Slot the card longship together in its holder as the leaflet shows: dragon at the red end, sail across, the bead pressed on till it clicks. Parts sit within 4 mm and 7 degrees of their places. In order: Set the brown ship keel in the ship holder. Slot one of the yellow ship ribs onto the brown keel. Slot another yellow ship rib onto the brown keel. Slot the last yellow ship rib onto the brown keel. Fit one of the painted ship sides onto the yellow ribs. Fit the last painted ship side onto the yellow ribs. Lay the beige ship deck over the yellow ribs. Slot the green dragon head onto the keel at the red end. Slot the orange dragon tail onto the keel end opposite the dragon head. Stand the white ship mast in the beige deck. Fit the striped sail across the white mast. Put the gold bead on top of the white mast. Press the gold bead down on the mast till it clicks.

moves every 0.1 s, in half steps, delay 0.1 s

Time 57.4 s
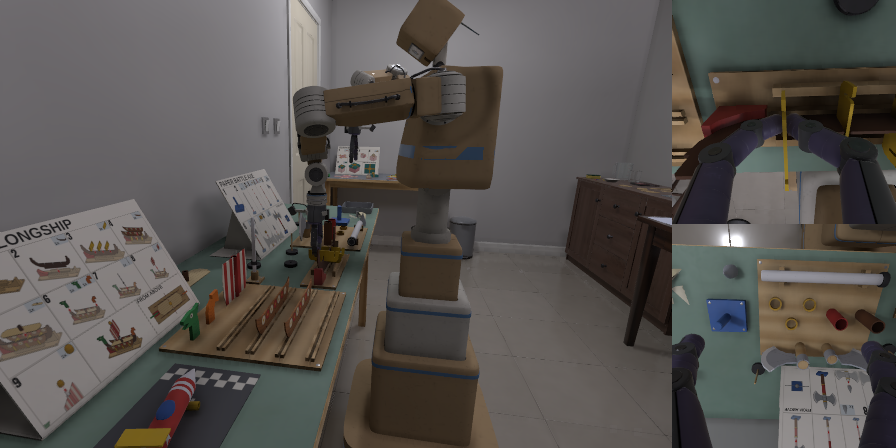C514 R518527632500600500483500402126t500426646i500574647e562443661 L487588507501600499516501599000t500507645i500494645e489490463

L503508497
L503508497
L501508498
L501508498
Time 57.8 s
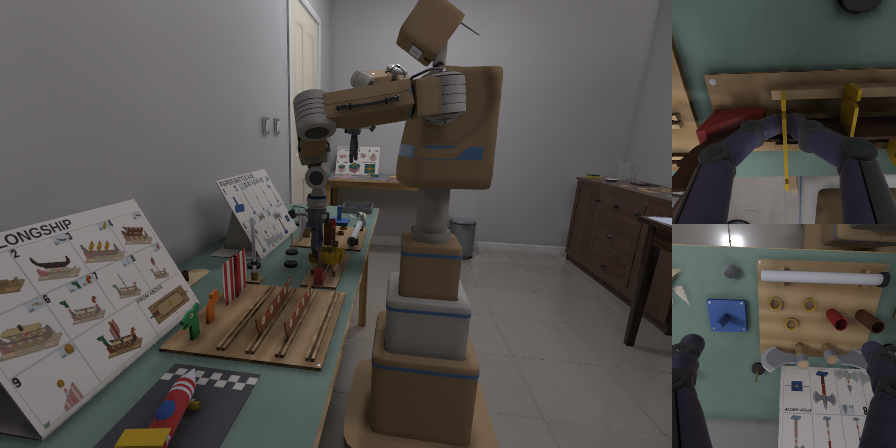C514 R518527632500600500483500402126t500426646i500574647e562443661 L487590507501600499516501599000t500507645i500494645e489491463

L501510498
L501510498
L503510497
L503508497
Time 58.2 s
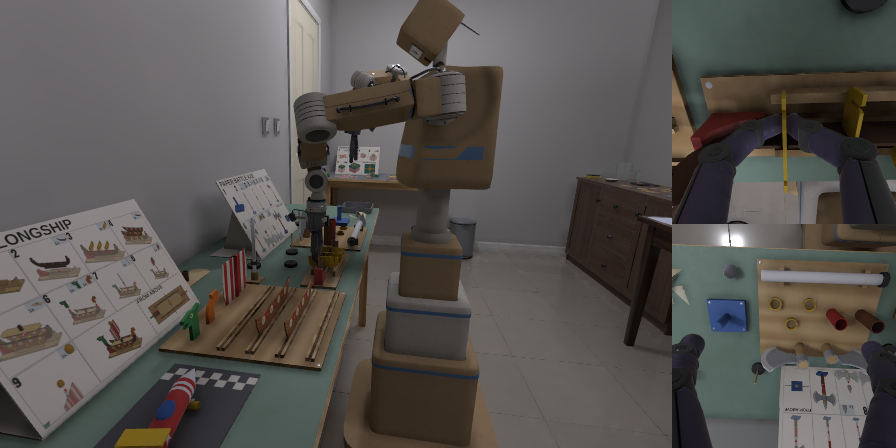C514 R518527632500600500483500402126t500426646i500574647e562443661 L487593507501600499516501599000t500507645i500494645e489493463

L501506498t500481490i500526485
hold
hold
hold
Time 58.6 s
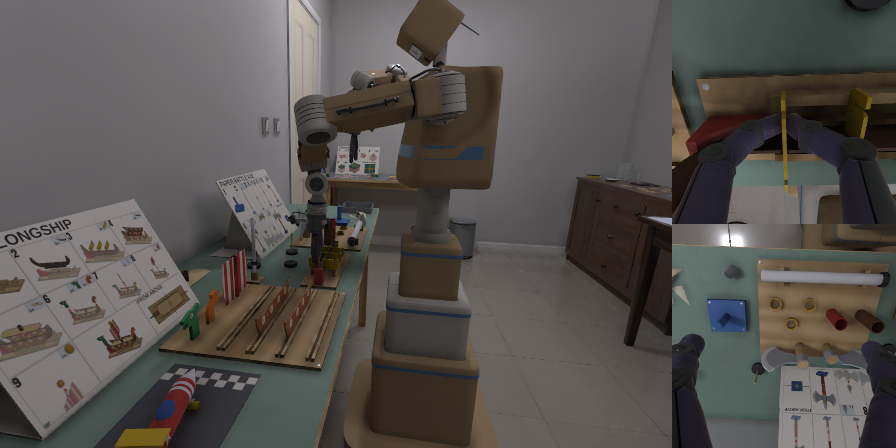C514 R518527632500600500483500402126t500426646i500574647e562443661 L487594507501600499516501599000t500507645i500493646e489494463

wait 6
Lt500490495i500514493
Lt500499500i500501500
Lt500502500i500498500
Lt500504500i500496500
Lt500508500i500493500
Lt500509500i500491500
Lt500505501i500494501
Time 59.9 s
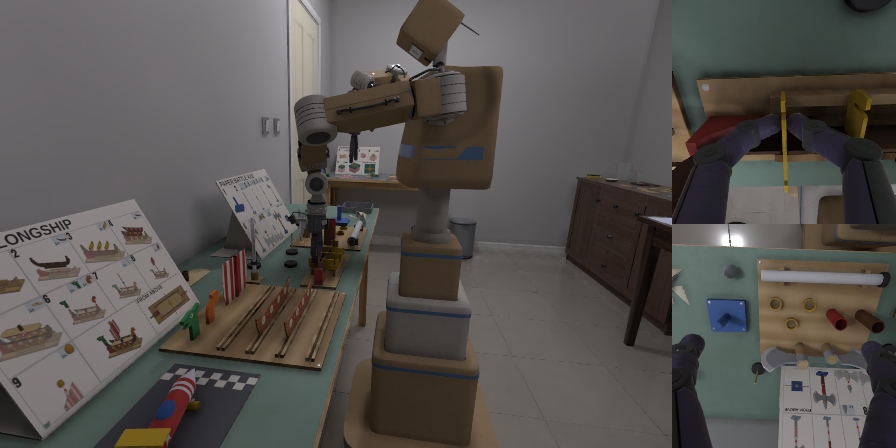C514 R518527632500600500483500402126t500426646i500574647e562443661 L487594507501600499516501599009t500513645i500488646e489494463

hold
hold
hold
hold
L501484498
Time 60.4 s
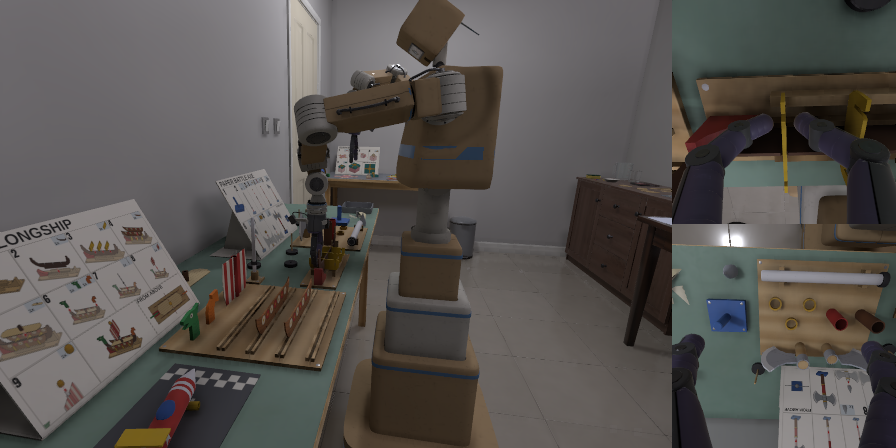C514 R518527632500600500483500402126t500426646i500574647e562443661 L487594507501600499516501599017t500517646i500483647e489494463

L501464498
L503436497
L504412493501498498500
L503408479501488498500
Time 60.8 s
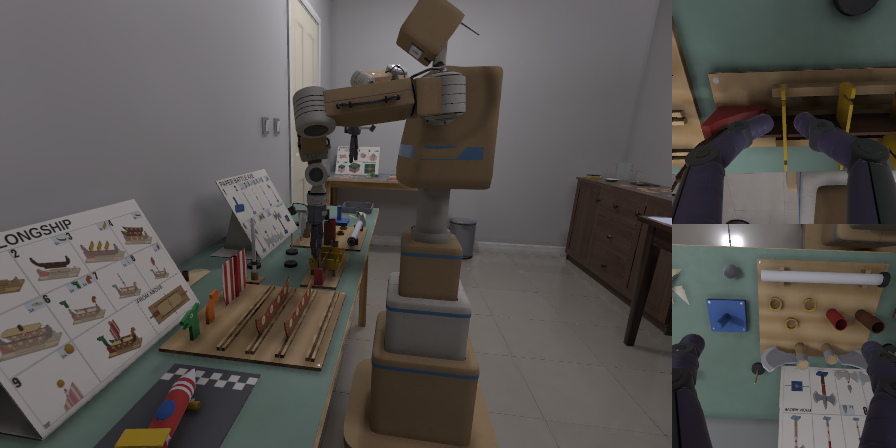C514 R518527632500600500483500402126t500426646i500574647e562443661 L487582507500600500515500599017t500517646i500483647e488486460

L501420459498478499500
L502442443498468499500e506454447
L504464435498464499500e512458447
L505480433500460500500e516472445
